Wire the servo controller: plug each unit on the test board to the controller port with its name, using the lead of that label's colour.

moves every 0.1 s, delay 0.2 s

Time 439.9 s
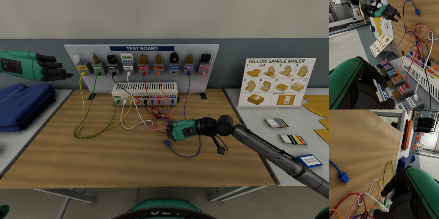C547 R508612324463560571414507449015t515526624i515568625m507544574r490540566l479539559e608583249 L411555345526550583406493534012t516472624i515435626m506457574r490460566l479461559e372530233 E500543

R497527495
R500524499
R501514500
R500505499
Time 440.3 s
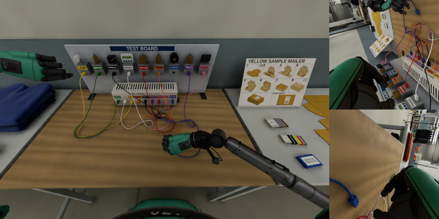C547 R505625317458561567418507443015t515526624i515568625m507544574r490540566l479539559e606586246 L411555345526550583406493534012t516472624i515435626m506457574r490460566l479461559e372530233 E500543

hold
hold
hold
hold
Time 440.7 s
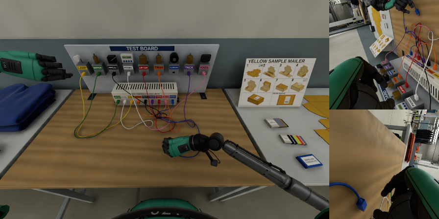C547 R505629317458561567418507443015t515526624i515568625m507544574r490540566l479539559e605587245 L411555345526550583406493534012t516472624i515435626m506457574r490460566l479461559e372530233 E500543

R500499501
R500498501
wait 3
R503506504
R504513507
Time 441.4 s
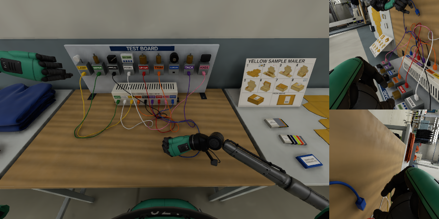C547 R505628318458561567418507443015t515526624i515568625m507544574r490540566l479539559e605587246 L411555345526550583406493534012t516472624i515435626m506457574r490460566l479461559e372530233 E500543

R503516508
R501516507
R499516505
R498515503
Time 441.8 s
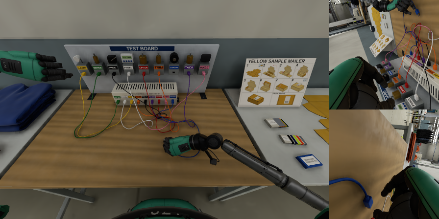C547 R506633320458561567418507443015t515526624i515568625m507544574r490540566l479539559e604588246 L411555345526550583406493534012t516472624i515435626m506457574r490460566l479461559e372530233 E500543

R499509502
hold
hold
hold
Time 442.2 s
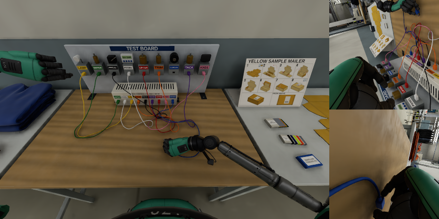C547 R505639322458561567418507443015t515526624i515568625m507544574r490540566l479539559e601590247 L411555345526550583406493534012t516472624i515435626m506457574r490460566l479461559e372530233 E500543

R500500500501500500500t500506500i500496500
hold
Rt500505500i500495500
Rt500503500i500495500
Rt501508498i501492498m500500499r500500499l500500499
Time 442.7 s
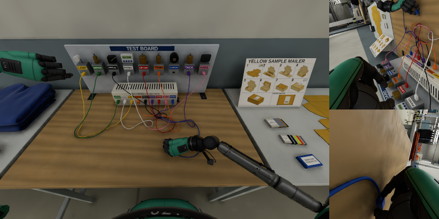C547 R505639322458560568418507443009t515530624i515565625m507543574r490540566l479539559e601590246 L411555345526550583406493534012t516472624i515435626m506457574r490460566l479461559e372530233 E500543

Rt500501500i500498500m499500500r500500501l501500500
Rt500507498i501493498m500500499r500500499
Rt501515495i502485495m500500497r500500497l500500498
Rt502519493i503481493l500500497
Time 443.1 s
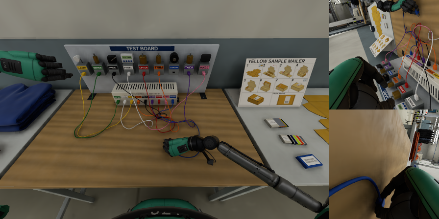C547 R505639322458560568418507443004t515533624i515561625m506544574r490540566l479539559e601590246 L411555345526550583406493534012t516472624i515435626m506457574r490460566l479461559e372530233 E500543

Rt502516495i503484494m500500497r500500497
R501494499t502514495m500500497r500500497l501501498
R501488499t502513496i503486495m500500497l501501498
R500483500t502512496i502488496m500500497r500500497l500501498
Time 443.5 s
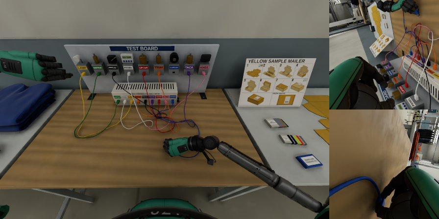C547 R505639322458560568418507443002t515534624i516560625m506544571r490540563l479539557e601590246 L411555345526550583406493534012t516472624i515435626m506457574r490460566l479461559e372530233 E500543

R500481501t501511496i501489496m500500497l500500498
R500481501t501510497m500500497r500501497l500500498
R500483500i501490497m500500497l500501498
R500489500t502512496i502488496m500500497l500501498
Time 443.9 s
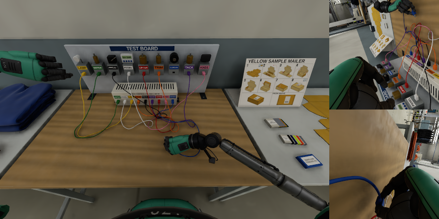C547 R506632322458560568418507443003t515534624i516560625m507544567r490540559l479540554e603588247 L411555345526550583406493534012t516472624i515435626m506457574r490460566l479461559e372530233 E500543

Rt502513496m500501498r499501499
Rl500501499
Rt502512497m500501499r500501499
hold
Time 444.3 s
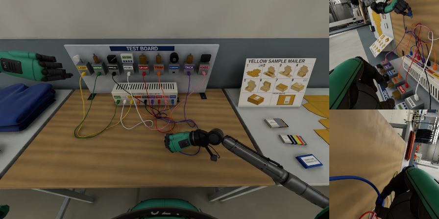C547 R506627322458560568418507443003t515534624i516560625m507544564r490541557l478541552e604587248 L411555345526550583406493534012t516472624i515435626m506457574r490460566l479461559e372530233 E500543

hold
R500500499t501510497i501490497r500502499
Rt501508497i501491497
Rt501507498i501493498
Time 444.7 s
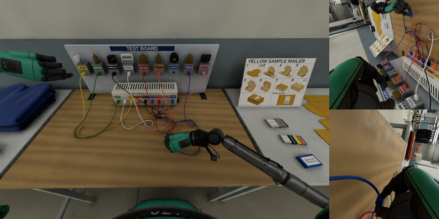C547 R506628322458560568418507443004t515534624i516560625m507545563r490542556l478542551e604587248 L411555345526550583406493534012t516472624i515435626m506457574r490460566l479461559e372530233 E500543

R500500500t501506498i501494498r499500500
Rt501508498i501492498m500500501
hold
R500493505500502500500t502517494i502482493m500499502r500499501l501499501
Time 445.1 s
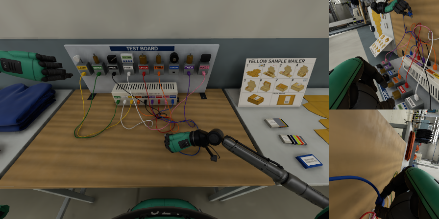C547 R505628322458560568418507443004t515534624i516560625m507545563r490543556l478542551e604587248 L411555345526550583406493534012t516472624i515435626m506457574r490460566l479461559e372530233 E500543

R501482514500505500500t504528487i506472486
R502470523500508501500t505534484i507467483m499500500r500500501
R503462531500510501500i507467483m500501499r500501500e494500513
R504461536500511501500r500501499l500500499
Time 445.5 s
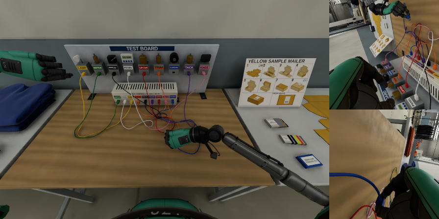C547 R506623326461560570415507447002t516535624i516559625m507544564r490542557l479541552e604586249 L411555345526550583406493534012t516472624i515435626m506457574r490460566l479461559e372530233 E500543

R504463540500511501500
R504467543500512501500i507467482
R505469545500512501500
R505471546500511501500
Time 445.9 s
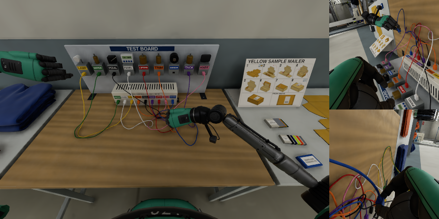C547 R508606342472560575408505461002t516535624i516559625m507545563r490543556l478541551e601586257 L411556345526550583406493534012t516472624i515435626m506457574r490460566l479461559e372530233 E500543

R505471547500511501500
R505471547500511501500
R505471547501512501500
R505472546501512501500
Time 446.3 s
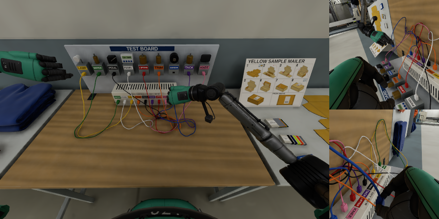C547 R510594363484560578403503478002t516535624i516559625m507545563r490543556l478541551e593584269 L411556345526550583406493534012t516472624i515435626m506457574r490460566l479461559e372530233 E500543

R504471546500511502500
R504478546500510501500
R504491545500509501500
R504506540501506501500
